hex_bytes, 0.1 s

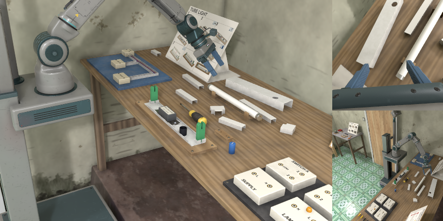R 222 567 1563, 60 79 -11, -42 18 -89, 82. Base. Camera 1528, 0 44 90, 100 -1 0

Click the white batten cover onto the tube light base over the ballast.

8CF7C98FB79485C8FF410800800800
